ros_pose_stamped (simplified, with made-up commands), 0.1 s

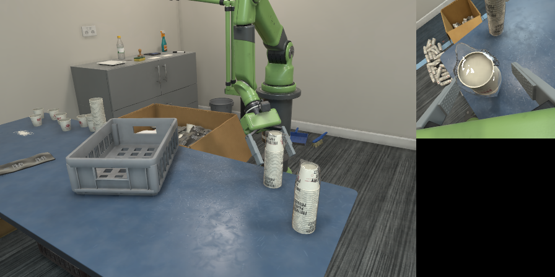R 349 138 95, 33 59 -73, 87 -49 0, 104. Camera 1134 443 491, -76 -52 -38, -55 83 -3
pose: {position: {x: 0.3494, y: 0.1384, z: 0.0952}, orientation: {x: -0.802, y: -0.473, z: -0.315, w: 0.184}}
gripper: {position: 0.1038}

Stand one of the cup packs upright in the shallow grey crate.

pose: {position: {x: 0.3494, y: 0.1384, z: 0.0953}, orientation: {x: -0.802, y: -0.473, z: -0.315, w: 0.184}}
gripper: {position: 0.0638}
